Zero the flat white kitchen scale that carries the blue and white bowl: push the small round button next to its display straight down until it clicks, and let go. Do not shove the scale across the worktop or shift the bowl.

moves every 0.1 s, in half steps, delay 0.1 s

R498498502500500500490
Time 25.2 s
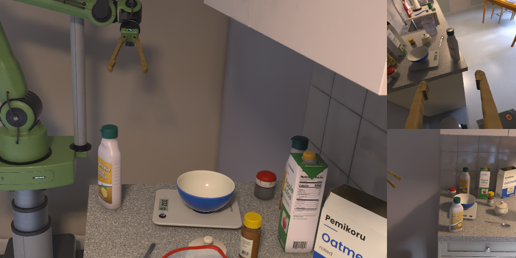C521 R450590598507561421400501492096e307526642

R504500497502498500500
R507500486504494499480
R512502467508488498500
R520504445512484498484
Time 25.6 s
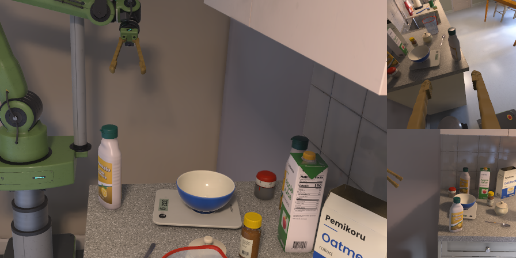C521 R452590594511564424401502488076e305526644

R526506426514482497500
R532508414513482495500
R533510408511482496490
R534510404512484498500
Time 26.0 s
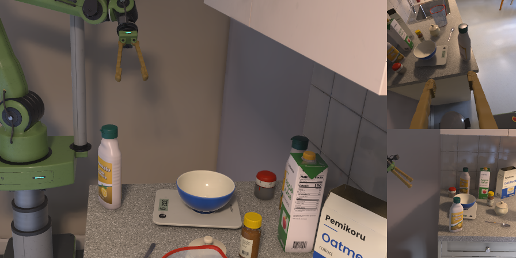C521 R458592575521571433403506476062e306526653

R535514401512486500484
R535516401512488498500
R534520402514490497484
R534524402514492499500
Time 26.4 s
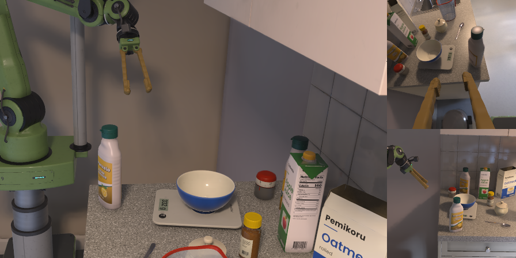C521 R466596553527577443406510468042e320523656

R534526402512494500484
R534530404512498500500
R532534406512500500500
R534538406513502502500
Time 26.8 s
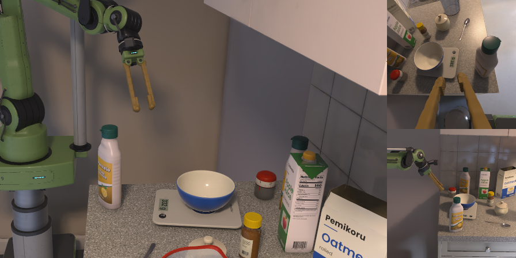C521 R473603532529583452407513467026e339520649

R531542408513506502500
R530548413514510499500
R530554417514512499500
R527558421512512500500
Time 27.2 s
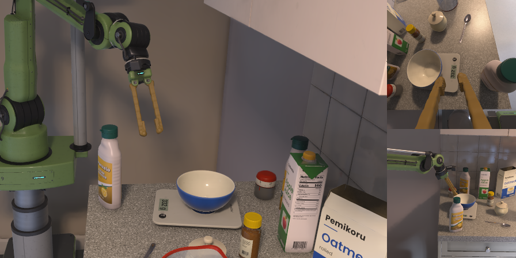C521 R479614512526588460405516474026e357521634

R528566425512514500500
R525574432512518500500
R523578440514520499500
R520578455514520499500
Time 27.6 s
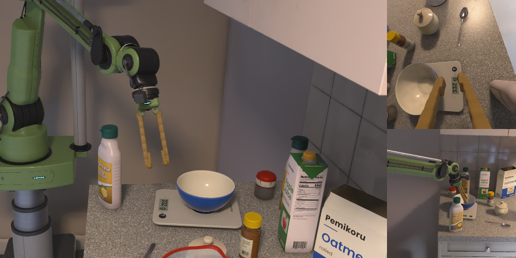C521 R485630497522591466403519488026e373527618

R512572469514522497500
R511560482512522498500
R504544491510518498500
R504526497508514498500
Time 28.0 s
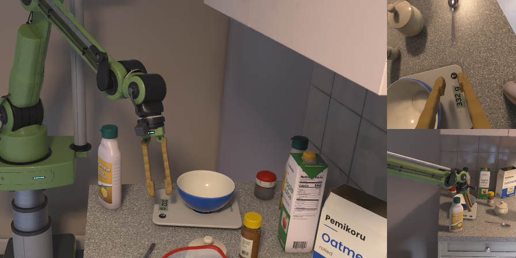C521 R487644491519594471402521504026e381532608

R502514500
R500504502502502500500
R500498502
hold
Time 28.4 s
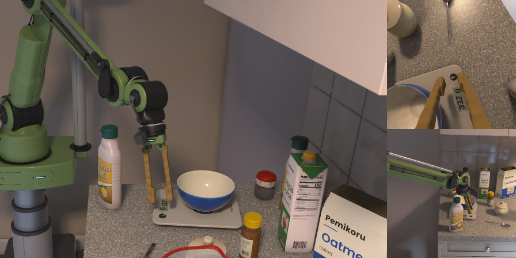C521 R487646491518595473403521508026e382533607

hold
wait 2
R499496504
R499494504
hold
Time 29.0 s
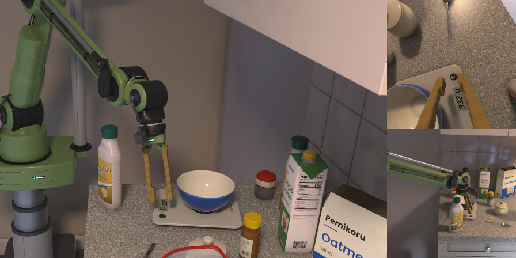C521 R487646491518595473403521508026e382532607

hold
hold
R500500502500500500474
R504502497
R505502495
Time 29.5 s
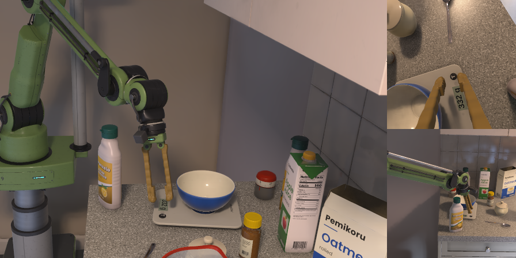C521 R487646491518595473403521508024e382533607

R505502495
R503504495
R503504495
R504504497
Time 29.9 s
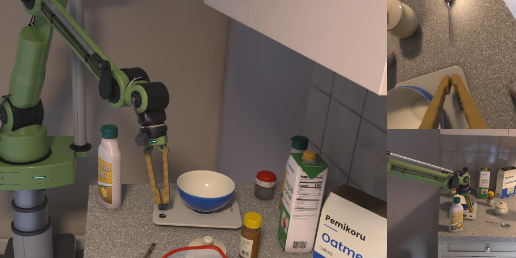C521 R488647489518595473403521508000e383534605

R504504497
R504506497
R504508497
R502508500
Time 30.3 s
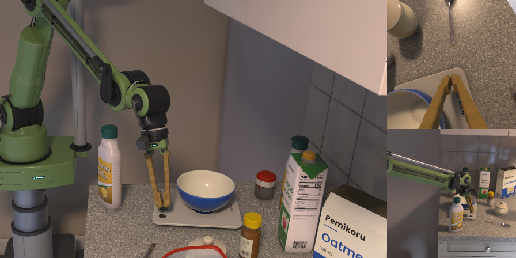C521 R489649488518595473403521508000e385535604

R502508500
R500506502
R500506502
R500506502
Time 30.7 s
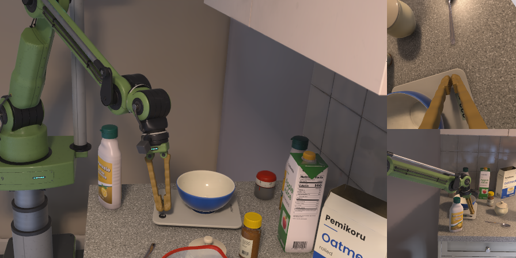C521 R489651488518595473403521508000e385535603

R500508502
R498508502
R498506502
R500506502
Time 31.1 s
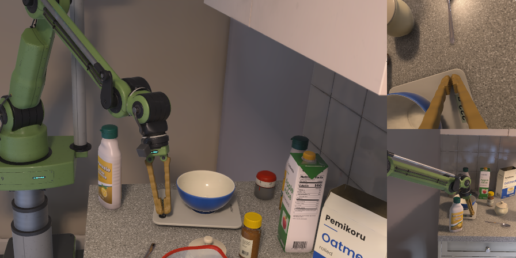C521 R489653488518595473403521508000e386536603

R500506502
R500506502
R498506502
R500508502
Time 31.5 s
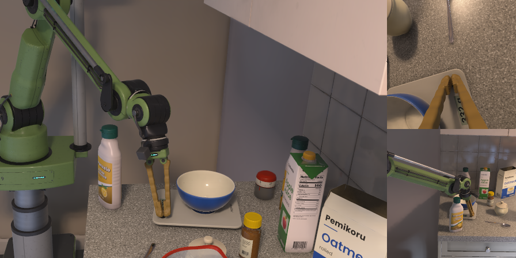C521 R489655488518595473403521508000e386536602

R500510502
R500512502
R500498502
hold
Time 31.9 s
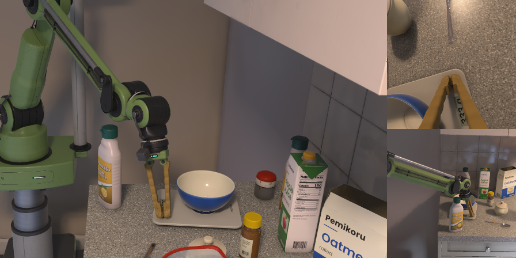C521 R489655488518594473403521508000e386536602

hold
hold
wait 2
R500490502
R499476504
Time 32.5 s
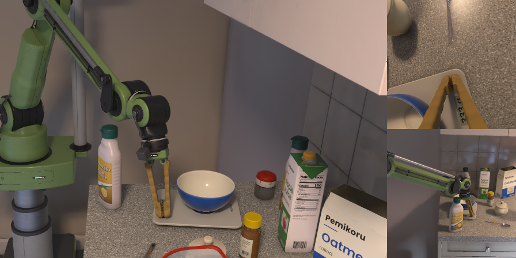C521 R489655488518595473403521508000e386536602

R497450507
R496428509500500500540
R492420512500500500540
R491420516498502500540
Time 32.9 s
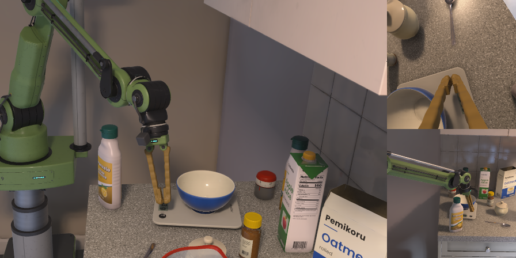C521 R488640489518595473403521508009e382533607

R487420519498502500540
R486424523500500500540
R486434521500498498540
R488446521500500498540
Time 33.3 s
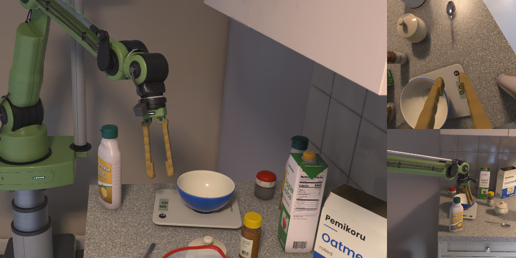C521 R486626493518595473403521508040e376529613

R489462516500500500540
R494478509500500500540
R499488504498500500538
hold
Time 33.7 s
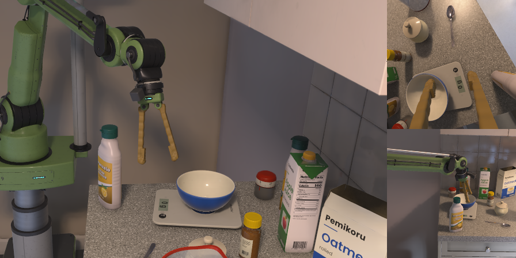C521 R484620495518594473403521508076e374527616

R501498504500500500500
hold
R498498502
hold
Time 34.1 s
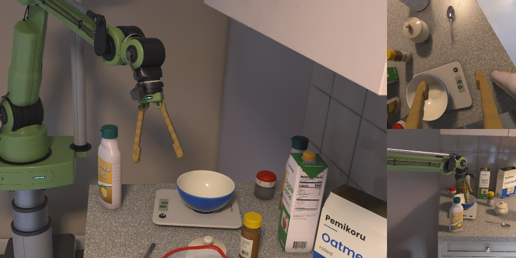C521 R484620495518595473403521508096e373527616

hold
hold
hold
hold
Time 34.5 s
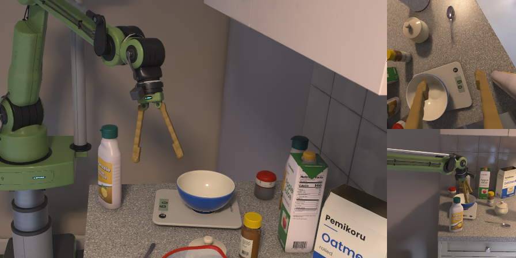C521 R484620495518595473403521508096e373527616

hold
hold
hold
hold
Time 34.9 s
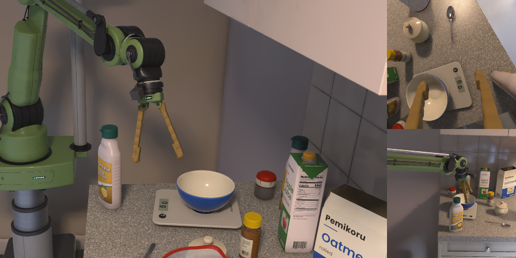C521 R484620495518595473403521508096e373527616

done
